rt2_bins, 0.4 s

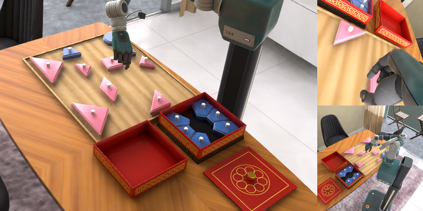R 375 -343 849, 1 0 -100, 63 77 0, 13, tips 15 27 124, 15 67 125, 6 43 74, -10 40 66, -21 39 59. Base. Camera 1622 486 1909, -68 -35 -65, -53 84 9

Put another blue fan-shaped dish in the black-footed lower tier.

0 69 80 129 128 128 91 219 128 128 128 128 128 128 128 128 128 128 128 128 128 128 128 128 128 128
